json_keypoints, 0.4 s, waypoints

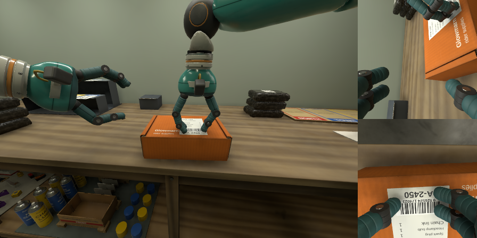R 494 -58 910, 1 1 -100, 7 100 1, 38, tips 0 -28 145, 12 27 146, -12 27 146. L 507 133 985, 63 -69 -36, -42 8 -90, 66, tips 0 42 145, 12 -41 147, -12 -41 147. Base. Head -2 23. Camera 200 -4 1056, 92 -4 -38, -4 -100 0
{"right": {"points": [492.7, -59.8, 1030.4, 492.0, -86.9, 910.1, 496.3, -29.4, 910.9], "thumb": [0.0, -27.9, 145.2], "index": [11.5, 26.7, 146.4], "middle": [-11.5, 27.1, 146.4]}, "left": {"points": [431.4, 215.9, 1028.3, 488.4, 136.5, 946.6, 524.9, 129.5, 1024.1], "thumb": [0.0, 42.0, 145.4], "index": [11.5, -41.0, 146.8], "middle": [-11.5, -41.1, 146.8]}, "base": [0.0, 0.0, 0.000], "head": [-0.041, 0.393]}

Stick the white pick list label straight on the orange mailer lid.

{"right": {"points": [508.0, -53.1, 1024.4, 506.0, -86.1, 905.3, 510.4, -27.4, 903.6], "thumb": [0.0, -29.0, 146.9], "index": [11.5, 26.8, 146.7], "middle": [-11.5, 27.5, 146.3]}, "left": {"points": [431.9, 215.8, 1026.9, 488.7, 136.4, 944.8, 525.5, 129.3, 1022.7], "thumb": [0.0, 42.6, 145.2], "index": [11.5, -41.4, 146.8], "middle": [-11.5, -41.4, 146.8]}, "base": [-0.2, -0.1, 0.000]}
